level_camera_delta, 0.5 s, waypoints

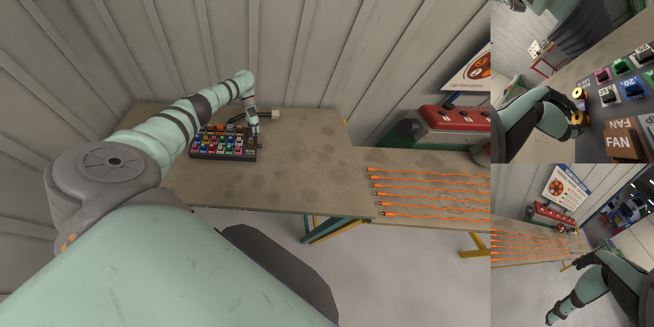R 585 202 -59, 0 100 0, 87 0 50, 81, tips 13 -10 103, 18 89 104, 3 90 105. L 20 531 528, 1 100 0, -43 0 90, 17, tips 10 -24 104, 18 -56 105, 3 -51 104. Base. Camera 599, -2 83 56, 100 2 0

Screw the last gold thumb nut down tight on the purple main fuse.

R498498500500500499500 L496498500500500501487t499500500i500500500m500500501 B500500500
